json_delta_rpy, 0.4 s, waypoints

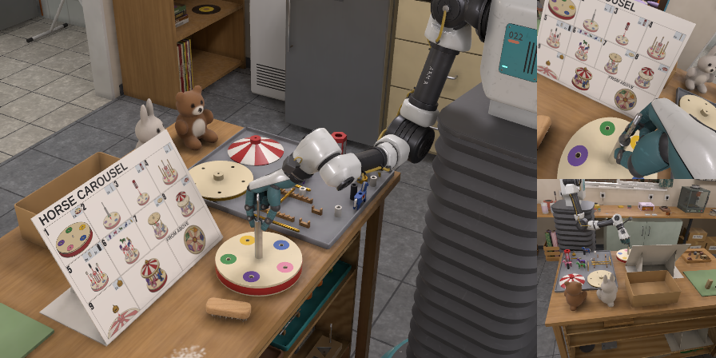R 478 -363 927, 33 9 -94, 22 -97 -1, 5, tips 16 33 124, 15 61 126, 7 45 63, -10 43 56, -22 42 51. Base. Camera 1430 497 1860, -64 -56 -54, -66 75 0

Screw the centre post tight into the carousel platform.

{"arm": {"position": {"x": 1.2, "y": 3.2, "z": 1.1}, "rotation": {"roll": -0.5, "pitch": 0.2, "yaw": -53.5}, "grip": 0.00, "thumb": {"thumb_x": 2.9, "thumb_y": 14.2, "thumb_z": -4.4}, "index": {"index_x": 3.2, "index_y": -16.4, "index_z": -6.1}, "middle": {"middle_x": 0.0, "middle_y": 0.1, "middle_z": 0.0}, "ring": {"ring_x": -0.5, "ring_y": -0.5, "ring_z": 0.5}, "little": {"little_x": 1.0, "little_y": -1.6, "little_z": 1.5}}, "base": {"forward": -0.4, "left": 0.4, "turn_left": 0.0}}
